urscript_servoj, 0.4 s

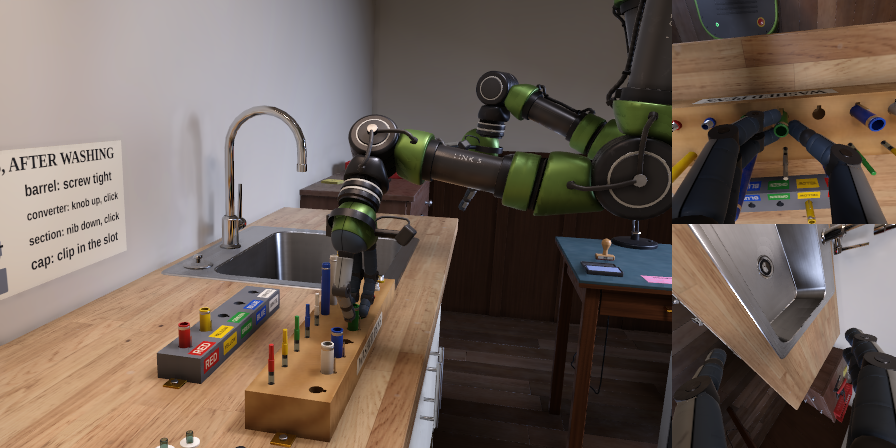R joints 20 -22 137 0 -109 2, 392 -338 201, 67 -27 -70, 64 -27 72, 126, tips 0 -75 146, 12 74 147, -12 74 147. L joints -5 -3 102 -40 -95 -98, 455 261 82, 0 0 -100, 14 99 0, 6, tips 0 12 146, 12 -12 147, -12 -11 147. Torso joints 830. Base. Camera 260 1032 365, 27 -94 -20, -96 -28 2
servoj([0.3516, -0.3846, 2.3828, 0.0005, -1.8949, 0.0353]) # right
rq_move(0) # right
set_thumb([0.000, -0.075, 0.146]) # right
set_index([0.012, 0.074, 0.147]) # right
set_middle([-0.012, 0.074, 0.147]) # right
servoj([-0.0801, -0.0439, 1.7821, -0.6981, -1.6606, -1.7187]) # left
rq_move(242) # left
set_thumb([0.000, 0.012, 0.146]) # left
set_index([0.012, -0.012, 0.147]) # left
set_middle([-0.012, -0.011, 0.147]) # left
set_torso([0.830])
set_base([0.000, 0.000, 0.0000])

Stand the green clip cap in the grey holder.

servoj([-0.0824, -0.0315, 1.8740, -0.7075, -1.7374, -1.7821]) # left
rq_move(255) # left
set_thumb([0.000, 0.005, 0.142]) # left
set_index([0.012, -0.006, 0.144]) # left
set_middle([-0.012, -0.006, 0.144]) # left
set_base([0.000, 0.000, -0.0001])
